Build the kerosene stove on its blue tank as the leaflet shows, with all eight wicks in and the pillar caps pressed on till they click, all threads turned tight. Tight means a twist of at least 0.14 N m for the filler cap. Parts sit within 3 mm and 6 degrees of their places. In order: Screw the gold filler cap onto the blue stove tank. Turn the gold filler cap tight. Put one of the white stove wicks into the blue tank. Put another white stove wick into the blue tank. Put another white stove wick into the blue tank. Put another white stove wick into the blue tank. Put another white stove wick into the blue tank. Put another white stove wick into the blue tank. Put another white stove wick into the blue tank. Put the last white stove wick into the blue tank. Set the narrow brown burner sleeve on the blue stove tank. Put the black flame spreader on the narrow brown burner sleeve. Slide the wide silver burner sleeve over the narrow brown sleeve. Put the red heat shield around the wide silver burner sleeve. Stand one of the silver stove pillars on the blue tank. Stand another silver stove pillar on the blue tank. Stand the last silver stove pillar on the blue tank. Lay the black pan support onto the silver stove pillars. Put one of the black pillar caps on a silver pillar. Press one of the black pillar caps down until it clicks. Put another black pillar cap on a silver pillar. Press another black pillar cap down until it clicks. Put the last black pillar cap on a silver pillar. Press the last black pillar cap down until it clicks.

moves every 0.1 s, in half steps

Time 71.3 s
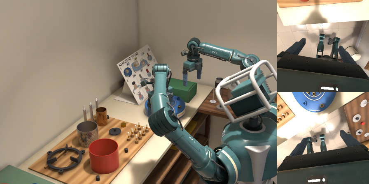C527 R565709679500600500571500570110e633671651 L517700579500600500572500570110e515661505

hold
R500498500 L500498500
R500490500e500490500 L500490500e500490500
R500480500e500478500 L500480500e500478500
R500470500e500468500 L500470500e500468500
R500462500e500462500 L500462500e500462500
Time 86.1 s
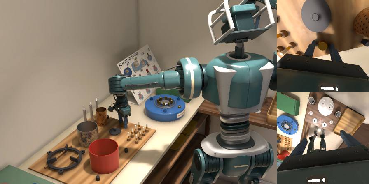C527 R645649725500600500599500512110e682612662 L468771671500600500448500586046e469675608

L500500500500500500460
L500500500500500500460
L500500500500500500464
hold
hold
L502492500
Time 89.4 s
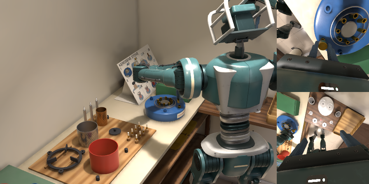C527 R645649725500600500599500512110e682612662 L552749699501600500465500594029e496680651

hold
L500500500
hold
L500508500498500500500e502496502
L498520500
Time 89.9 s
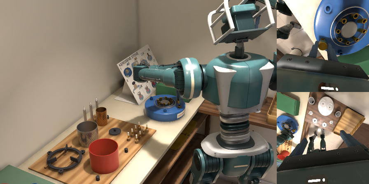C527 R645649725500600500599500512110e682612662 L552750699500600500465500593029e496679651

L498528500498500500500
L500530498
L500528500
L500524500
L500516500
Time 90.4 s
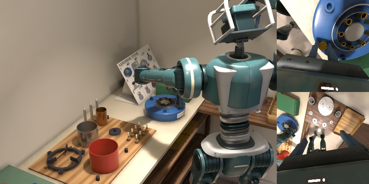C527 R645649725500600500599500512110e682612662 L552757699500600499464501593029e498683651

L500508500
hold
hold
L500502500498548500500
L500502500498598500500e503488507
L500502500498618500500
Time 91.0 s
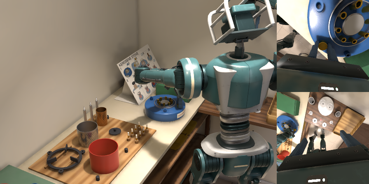C527 R645649725500600500599500512110e682612662 L552757699500600499498501600029e498682652

L500502500498614500500
L500502500498586500500
L500502500498558500500e501490504
L500502500498544500500
L500502500498540500500
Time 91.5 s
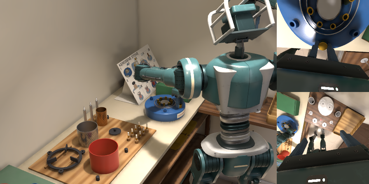C527 R645649725500600500599500512110e682612662 L552757699500600500565500576029e498680652

L500502500498538500500
L500502500498544500500
L500502500498572500500
L500502500498594500500e503492505
L500502500498584500500
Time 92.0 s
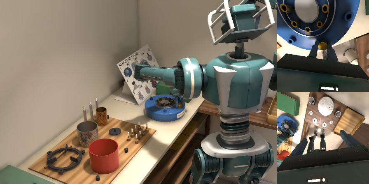C527 R645649725500600500599500512110e682612662 L552757699500600500596500528029e498679653

L500502500500556500500
L500502500500544500500
L500502500500540500500
L500502500500538500500
L500502500498544500500e503492505
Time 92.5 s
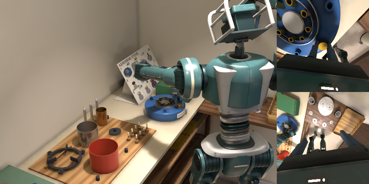C527 R645649725500600500599500512110e682612662 L552757699500600500599500484028e498678653

L500502500498572500500
L500502500498602500500
L500502500498616500500e503490505
L500502500498612500500
L500502500498586500500
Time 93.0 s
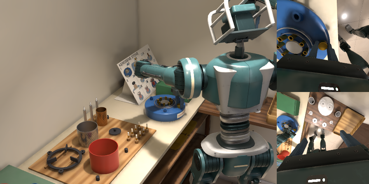C527 R645649725500600500599500512110e682612662 L552757699500600500552500414028e499675654

L500502500498556500500
L498502500498544500500
L498502500498540500500
L498502500498538500500
L498502500498538500500
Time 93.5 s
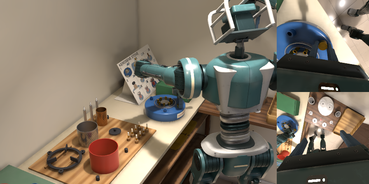C527 R645649725500600500599500512110e682612662 L552757699500600500510500400028e498675654

L498502500498538500500e503492505
L498502500498540500500
L498502500498540500500
L498502500498538500500
L498502500498538500500
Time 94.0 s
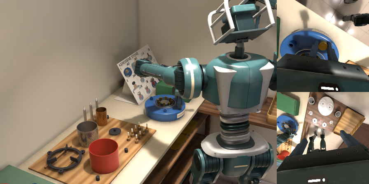C527 R645649725500600500599500512110e682612662 L552757699501600500474500404028e498674654

L498502500498544500500
L498502500498572502500
L498502500496600501500e505492505
L498502500496616501500
L498502500498620500500
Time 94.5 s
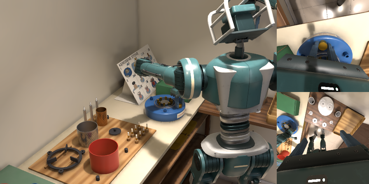C527 R645649725500600500599500512110e682612662 L552757699501600499416500446028e499673655

L498500500498620500500e505492505
L498500500498618500500
L498500502498618500500
L498500502500612500500
L498500502500570500500e502492502
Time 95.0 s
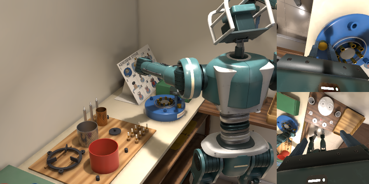C527 R645649725500600500599500512110e682612662 L552757699500600499413501548028e500672656

L498500502500526500500
hold
hold
L498500500500500500510
hold
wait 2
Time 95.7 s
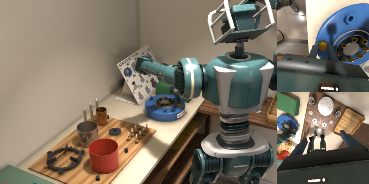C527 R645649725500600500599500512110e682612662 L552757699500600499419501559028e500671656

hold
hold
hold
L502500500
L502500500500492500500
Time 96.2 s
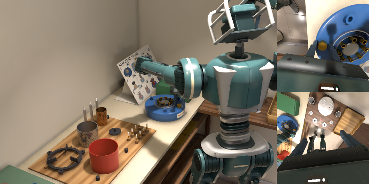C527 R645649725500600500599500512110e682612662 L552758699500600499419501558038e500671656

L502500500500452500500
L500500500500406500500
L500500500502384500500e500504500
L500500500502382502500
L502500500502380502500
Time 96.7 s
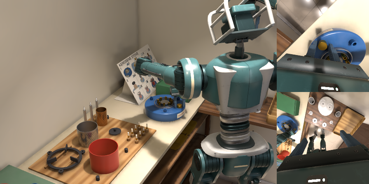C527 R645649725500600500599500512110e682612662 L552757699500600499403500474038e499672655

L500500500502380500500
L500500500502380500500e498504498
L500502500500380502500
L502500502500380502500
L500500500502382500500e496504497
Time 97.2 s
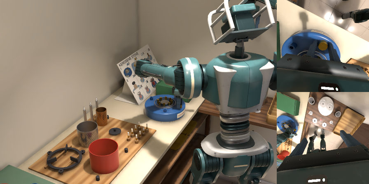C527 R645649725500600500599500512110e682612662 L552758699500600499480499402038e499674655

L500500500502382500500
L500500500502382502500
L500500500502380502500e500510498
L500500500502380502500
L500500500502382500500e498506498
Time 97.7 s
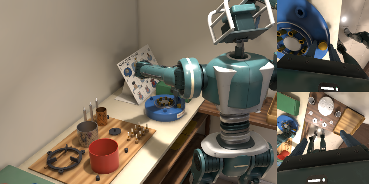C527 R645649725500600500599500512110e682612662 L552757699500600499570500429038e499676654

L500500500502380500500
L498500500502382500500
L498502500500382500500e500508498
L500500500500382500500
L502500500502380502500
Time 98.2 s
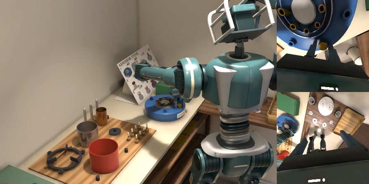C527 R645649725500600500599500512110e682612662 L552758699500600499591501541038e498678653

L500500500502380502500e500510498
L500500500502382500500
L498500500502380500500
L500500498502380502500e499508496
L500500500502380502500
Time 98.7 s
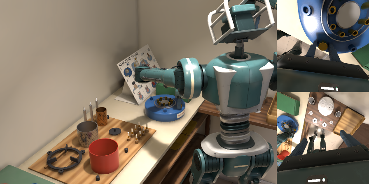C527 R645649725500600500599500512110e682612662 L552758699499600499505501600038e498682652

L502500500502388500500
L500500500500430500500
L500500500500474500500
hold
hold
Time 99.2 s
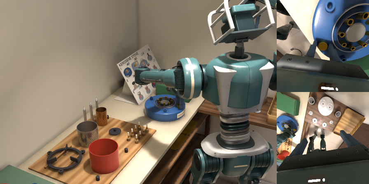C527 R645649725500600500599500512110e682612662 L552758699500600499463501593038e498684651

L500500500500502500462
hold
hold
hold
L500500500500508500500
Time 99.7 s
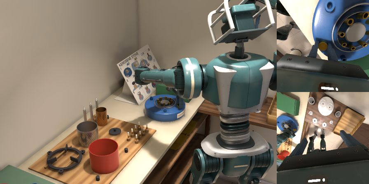C527 R645649725500600500599500512110e682612662 L552758699500600499465501594029e498684651

L500500500500548500500e499488504
L500500500498592500500
L500500500498614500500
L500500500498620498500e499486504
L500500500496620497500
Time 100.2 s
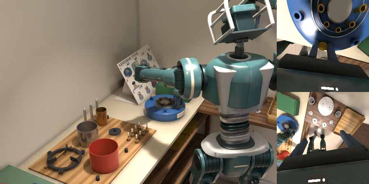C527 R645649725500600500599500512110e682612662 L552758699500600499550501586029e498681652

L500500500496620499500
L500500500496618499500
L500500500498618500500e503486507
L500500500498618500500
L500500500498620500500
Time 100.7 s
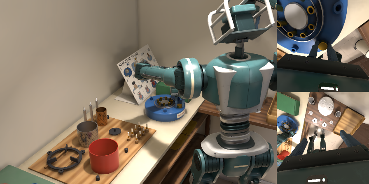C527 R645649725500600500599500512110e682612662 L552758699500600499600500495029e498678653

L500500500498620500500e503488505
L500500500498620500500
L500500500496618499500
L500500500496618499500
L500498500496620497500e501488504
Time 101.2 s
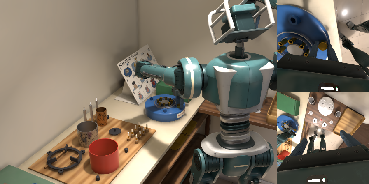C527 R645649725500600500599500512110e682612662 L552758699499600499541500409029e499676654

L500498500496620497500
L500498500496618497500
L498498500498618498500e503492505
L498498500498620500500
L498498500498620500500
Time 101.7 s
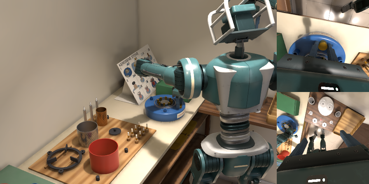C527 R645649725500600500599500512110e682612662 L552758699500600500437500422029e499673655

L498498500496620499500
L498498500496620499500e505492505
L498498500498620500500
L498498500498618500500
L498498500498620500500e503488505
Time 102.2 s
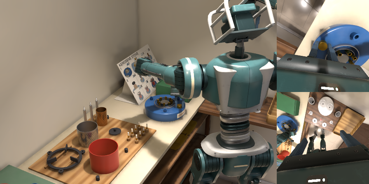C527 R645649725500600500599500512110e682612662 L552758699500600499400500509029e500672655

L498498502498612500500
L498498500498570500500
hold
L498498500500504500500
hold
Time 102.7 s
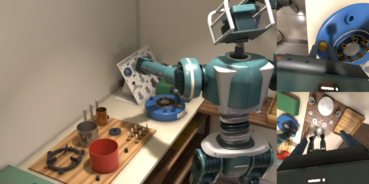C527 R645649725500600500599500512110e682612662 L552758699499600499419500559029e500671656

hold
L498498500500500500510
hold
hold
hold
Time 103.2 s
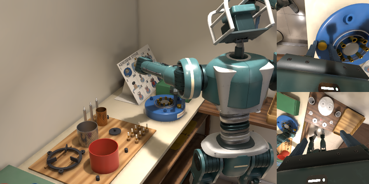C527 R645649725500600500599500512110e682612662 L552758699499600499419500559039e500671656

L502502500500492500500
L502502500500458500500
L500500500500422500500
L500500500502404500500e500502500
L500500500502398500500
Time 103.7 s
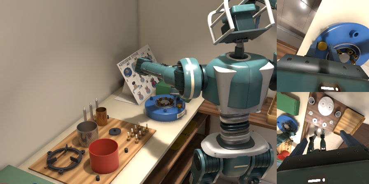C527 R645649725500600500599500512110e682612662 L552758699500600499400500507039e500672656

L502500500502400500500
L500500500502400502500
L500500500502398502500e498502498
L500500500502406500500
L500500500502442500500
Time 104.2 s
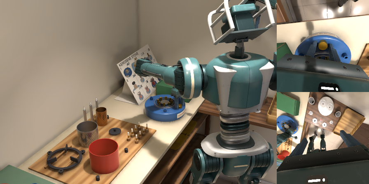C527 R645649725500600500599500512110e682612662 L552758699500600499431499428039e499673655

L500500500500478500500
L500500500500496500500
L500500500
hold
L500500500500500500461
hold
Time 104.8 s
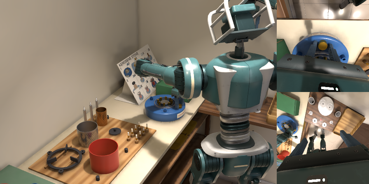C527 R645649725500600500599500512110e682612662 L552758699500600499434499425033e499674655

hold
hold
L500500500500506500500
L500500500500536500500
L500500500498568500500e502492502
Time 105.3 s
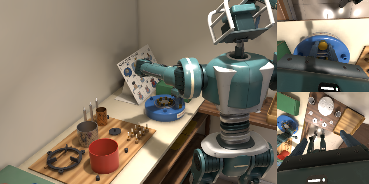C527 R645649725500600500599500512110e682612662 L552758699500600500427500432029e499674655

L500500500498582500500
L498500500498582500500
L498500500500566500500
L498500500500552500500
L498500500500542502500
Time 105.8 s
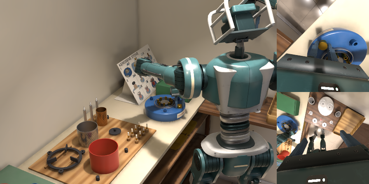C527 R645649725500600500599500512110e682612662 L552758699500600500401500490029e499673655

L498500500500540502500e502492502
L498500500498540500500
L498500500498540502500
L498500500500524502500
L498498500500510500500
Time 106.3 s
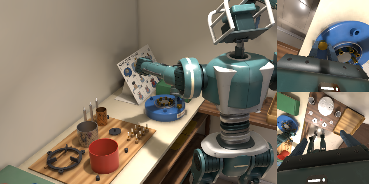C527 R645649725500600500599500512110e682612662 L552758699500600499402500521029e500672656

hold
hold
L498498500500500500510
L498498500500500500509
hold
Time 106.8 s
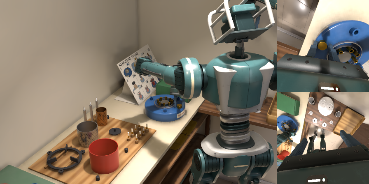C527 R645649725500600500599500512110e682612662 L552758699500600500403500522038e499672655

hold
L502498500
L500482500
L498464498500498500500
L491462492500488500500
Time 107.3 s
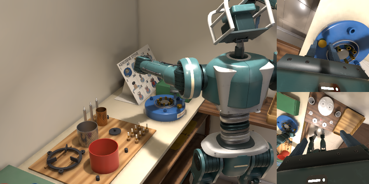C527 R645649725500600500599500512110e682612662 L552753698500600500402500521038e498670655

L484470487500474500500
L479482482500454500500e477486483
L474492476500436500500e475488481
L472498476500426500500
L472500476500422500500
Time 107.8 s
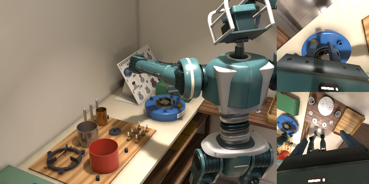C527 R645649725500600500599500512110e682612662 L545749693500600500405500469038e492667650

L475500475500422500500
L473500474500422500500
L472502476500424500500e476498475
L472502476500422500500
L474502476500422500500
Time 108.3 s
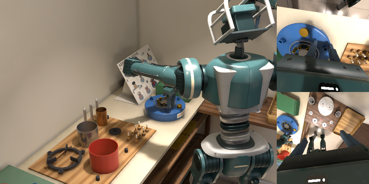C527 R645649725500600500599500512110e682612662 L538750687501600500449500414038e485667643

L473504474500422500500
L473504474500424500500
L472504476500424500500e481502472
L472504476500422500500e481496472
L472504476500422500500
